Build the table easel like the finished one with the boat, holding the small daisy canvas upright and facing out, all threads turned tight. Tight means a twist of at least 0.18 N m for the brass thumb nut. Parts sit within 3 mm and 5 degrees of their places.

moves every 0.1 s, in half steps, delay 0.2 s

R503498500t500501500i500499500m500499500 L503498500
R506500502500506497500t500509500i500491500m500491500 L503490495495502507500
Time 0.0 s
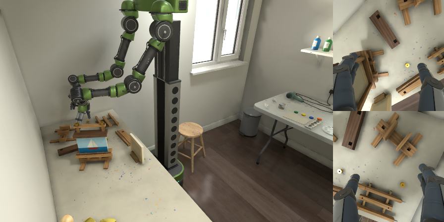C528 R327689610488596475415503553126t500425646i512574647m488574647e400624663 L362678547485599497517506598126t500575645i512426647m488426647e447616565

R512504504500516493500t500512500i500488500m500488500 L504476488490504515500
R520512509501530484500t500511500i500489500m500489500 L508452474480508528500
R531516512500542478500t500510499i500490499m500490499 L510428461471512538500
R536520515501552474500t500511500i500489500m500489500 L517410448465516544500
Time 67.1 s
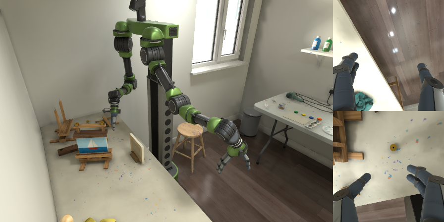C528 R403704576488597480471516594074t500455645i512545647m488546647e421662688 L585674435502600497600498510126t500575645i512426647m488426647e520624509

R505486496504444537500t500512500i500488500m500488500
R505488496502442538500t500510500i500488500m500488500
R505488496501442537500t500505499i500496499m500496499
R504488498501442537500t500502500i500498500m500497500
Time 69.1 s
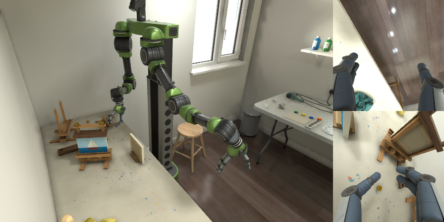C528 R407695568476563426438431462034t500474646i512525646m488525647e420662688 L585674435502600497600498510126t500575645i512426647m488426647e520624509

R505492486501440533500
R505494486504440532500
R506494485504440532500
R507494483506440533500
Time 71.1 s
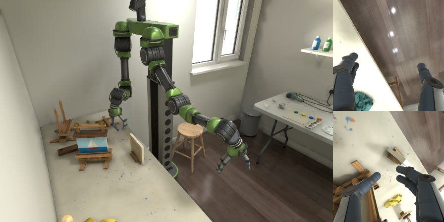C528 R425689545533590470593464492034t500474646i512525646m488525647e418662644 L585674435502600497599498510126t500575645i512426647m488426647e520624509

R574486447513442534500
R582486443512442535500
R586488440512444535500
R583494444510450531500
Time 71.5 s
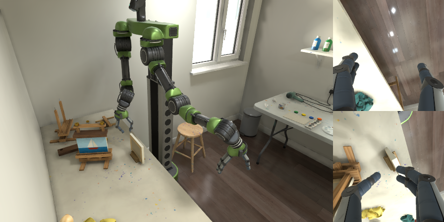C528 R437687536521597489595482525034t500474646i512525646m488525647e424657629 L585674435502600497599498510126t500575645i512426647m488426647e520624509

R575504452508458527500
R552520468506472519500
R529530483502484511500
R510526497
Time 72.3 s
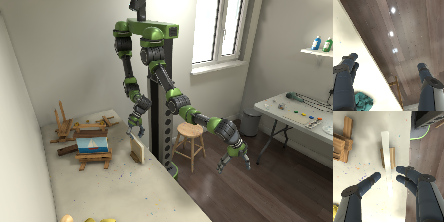C528 R453691525500600500583500555034t500474646i512525646m488525647e437647615 L585674435502600497600498510126t500575645i512426647m488426647e520624509

R500502503t500502500i500498500m500498500
R502512501t500505498i500497499m500497499
R500522500t500502500i500498500m500498500
R500532500t500505498i500497499m500496499
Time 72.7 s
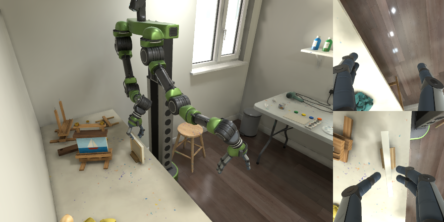C528 R453692525500600500583500556032t500475646i512524646m488524647e437647615 L585674435502600497600498510126t500575645i512426647m488426647e520624509

R499536502t500499501i500501501m500501501
R500536503i500500501m500501501
R500530503
R500518503
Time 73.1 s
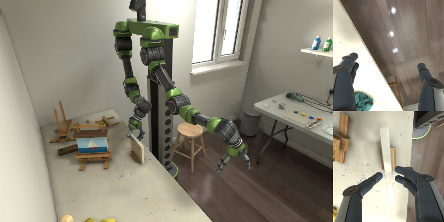C528 R453697524500600500583500555027t500478645i512523646m488522646e437647615 L585674435502600497600498510126t500575645i512426647m488426647e520624509

hold
hold
hold
hold
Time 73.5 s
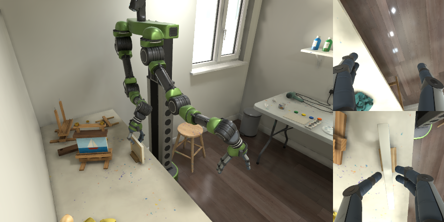C528 R453701524500600500583500555029t500476646i512523647m488523647e437647615 L585674435502600497600498510126t500575645i512426647m488426647e520624509

hold
hold
R499496504
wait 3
Rt500505500i500495500m500495500
Ri500494500m500494500
Rt500505500i500494500m500494500
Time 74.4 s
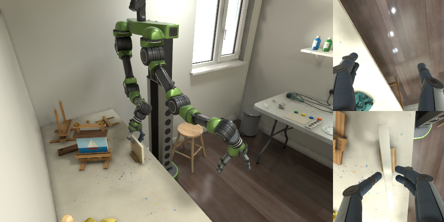C528 R453700525500600500583500555029t500476646i512523647m488523647e436648615 L585674435502600497600498510126t500575645i512426647m488426647e520624509

Rt500505500i500494500m500494500
Rt500505500i500494500m500494500
Rt500505500i500494500m500494500
Rt500501499i500499499m500493499
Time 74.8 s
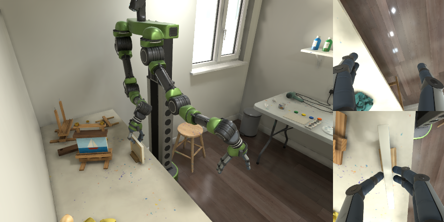C528 R453701525500600500583500555017t500482646i512516647m488517647e436648615 L585674435502600497600498510126t500575645i512426647m488426647e520624509

Rt500506498i500495498m500495498
Rt500511495i500492496m500492496
Rt500516493i500489495m500490495
R500494503
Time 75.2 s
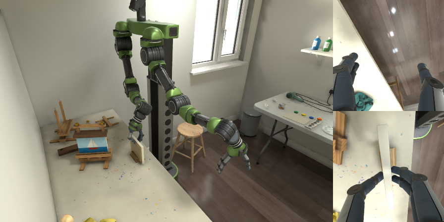C528 R453700525500600500583500555013t500483646i512514647m488513648e436648615 L585674435502600497600498510126t500575645i512426647m488426647e520624509

R500476503t500514494i500489496
R500456503m500489495
R500436503
R497426505
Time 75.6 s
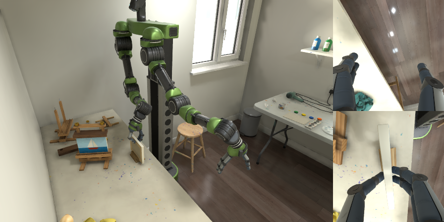C528 R453700525500600500583500555011t500485645i512513646m488513647e436648615 L585674435502600497600498510126t500575645i512426647m488426647e520624509

R482420512497500500500
R462422522494500501500
R432444541492498501500
R407468557490498500500
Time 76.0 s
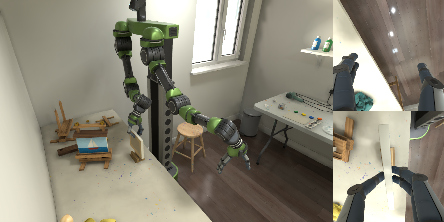C528 R453689525500600500583500555011t500485645i512513647m488513646e436647615 L585674435502600497600498510126t500575645i512426647m488426647e520624509

R390486567490498503500
R384494568492498504500
R384496568495500507500
R384496565498502506500
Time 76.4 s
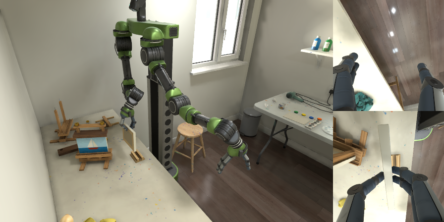C528 R440680532500600494583503556011t500485645i512513647m488513646e429655625 L585674435502600497600498510126t500575645i512426647m488426647e520624509

R384494565500504507500
R384494565500504507500
R384494565501506508500
R382494564503508507500
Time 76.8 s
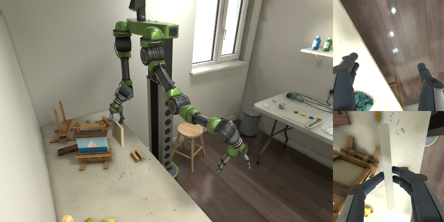C528 R417679545497600492583508556011t500485645i512513647m488513646e421660638 L585674435502600497600498510126t500575645i512426647m488426647e520624509

R382494564504510505500
R383492562504512505500
R383492562504514505500
R382492561505516503500
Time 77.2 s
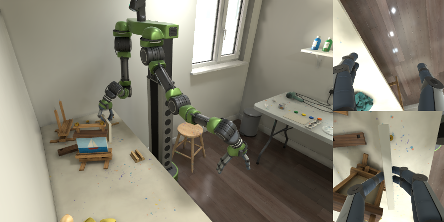C528 R395679556493599493585510552011t500485645i512513647m488513646e416663647 L585674435502600497600498510126t500575645i512426647m488426647e520624509

R380490560505516503500
R381490558504516501500
R381490558504516501500
R381488558503516500500
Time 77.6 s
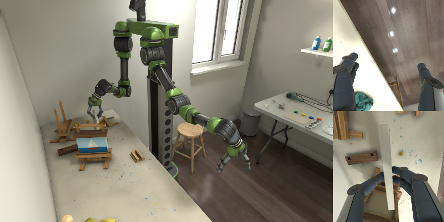C528 R374677566491600496589510545011t500485645i512513647m488513646e413664651 L585674435502600497600498510126t500575645i512426647m488426647e520624509

R379488557503516500500
R378486556502518497500
R378486556501516496500
R378486556502516494500
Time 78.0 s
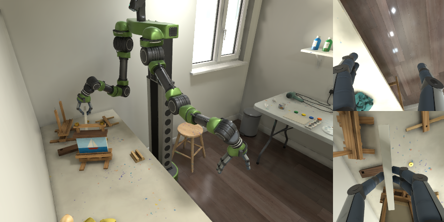C528 R355676575491600499593508537011t500485645i512513647m488513646e409663650 L585674435502600497600498510126t500575645i512426647m488426647e520624509

R377484553500514493500
R381486548499512492500
R390498538497508493500
R403510523498506496500
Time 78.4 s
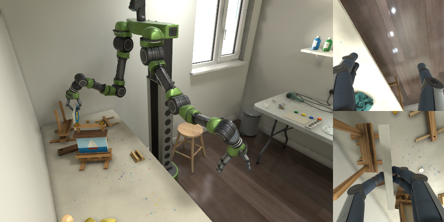C528 R331674586496600501596504527011t500485645i512513647m488513646e400661646 L585674435502600497600498510126t500575645i512426647m488426647e520624509

R425518509
R448520500500502500500
R474514499 L500498503
R490506500
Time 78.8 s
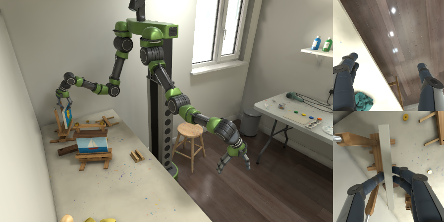C528 R313675590500600500597500522011t500485645i512513647m488513646e389658643 L585674435502600497600498510126t500575645i512426647m488426647e520624509

hold
hold
hold
hold
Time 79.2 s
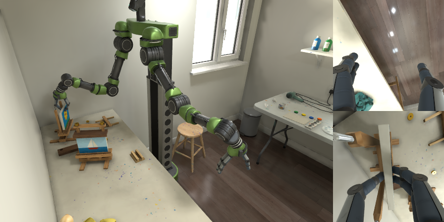C528 R309677590500600500598500522011t500485645i512513647m488513646e388657643 L585674435502600497600498510126t500575645i512426647m488426647e520624509

hold
R497502500
R494504498502498501500
R492506497
R492506497500498503500
R491508499
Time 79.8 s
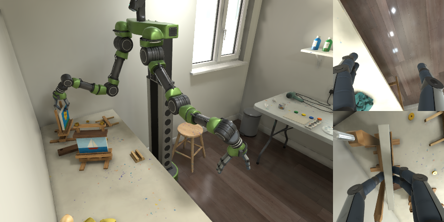C528 R308678589500600501597500523011t500485645i512513647m488513646e388657643 L585674435502600497600498510126t500575645i512426647m488426647e520624509

R493510500
R496510502500500500500
R499510502
R499512502501500498500
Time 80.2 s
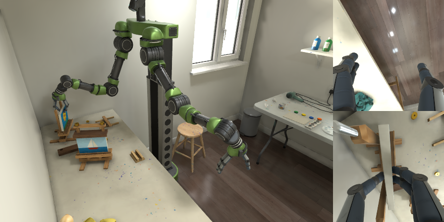C528 R307679589499600501597501523011t500485645i512513647m488513646e387657642 L585674435502600497600498510126t500575645i512426647m488426647e520624509

R499512502
R494512501502500494500
R494510501503500492500
hold
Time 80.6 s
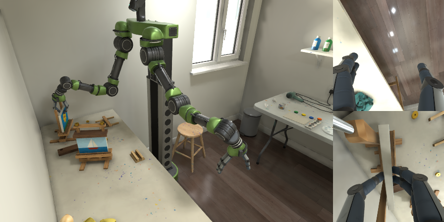C528 R307682588500600502597500523011t500485645i512513647m488513646e387657642 L585674435502600497600498510126t500575645i512426647m488426647e520624509

hold
R500500503
hold
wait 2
Rt500510497i500491497m500491497
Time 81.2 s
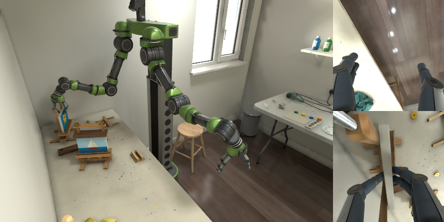C528 R306683588503600503597497523011t500485645i512513647m488513646e385656641 L585674435502600497600498510126t500575645i512426647m488426647e520624509

Rt500503499i500497499m500497499
Rt500499500i500501500m500501500
Rt500498500i500502500m500502500
Rt500497500i500503500m500503500
Rt500496500i500504500m500504500
R499498502t500488500i500512500m500512500
Rt500480500i500520500m500520500
Rt500475500i500525500m500525500
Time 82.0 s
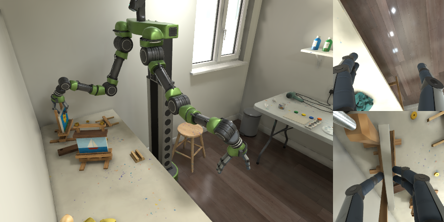C528 R306683588503600503597497523018t500482645i512517647m488517647e385656641 L585674435502600497600498510126t500575645i512426647m488426647e520624509

Ri500520500m500520500
hold
Rt500496500
hold
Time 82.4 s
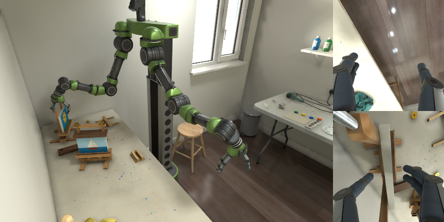C528 R306683588503600503597497523069t500456645i512542647m488542647e385656641 L585674435502600497600498510126t500575645i512426647m488426647e520624509

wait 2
R502498504
hold
R500496503
R500492503
R499474502
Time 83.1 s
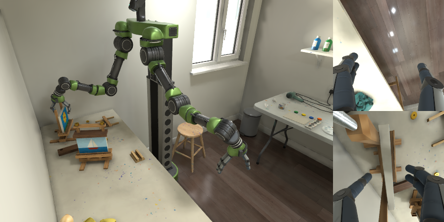C528 R306683588503600503597497523074t500454645i512545647m488545647e385656641 L585674435502600497600498510126t500575645i512426647m488426647e520624509

R500452503498500499500
R507426505500504497500
R519418508500512497500
R550446513500530497500
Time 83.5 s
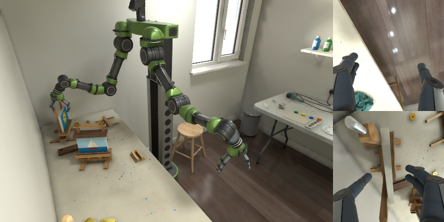C528 R306679588503600503597497523074t500454645i512545647m488545647e384655640 L585674435502600497600498510126t500575645i512426647m488426647e520624509

R581486510497548498500
R601508485491556509500
R601504453486554524500
R588496420481546538500
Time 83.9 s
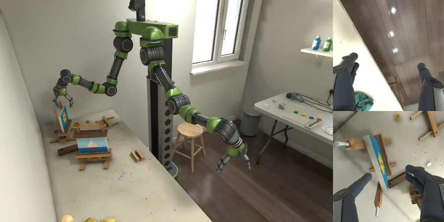C528 R315670589504600500600496503074t500454645i512545647m488545647e385655639 L585674435502600497599498510126t500575645i512426647m488426647e520624509

R572496401479540544500
R556522395478540538500
R546554403475544529500
R539584417473548518500
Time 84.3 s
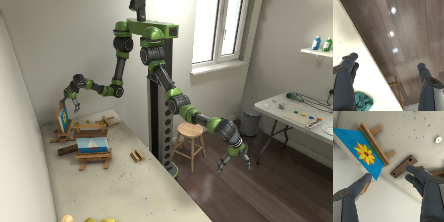C528 R330669575481598491595516474074t500454645i512545647m488545647e398659639 L585674435502600497599498510126t500575645i512426647m488426647e520624509

R532602430471550509500
R526610438472550502500
R523616446472548498500
R520616451472548495500
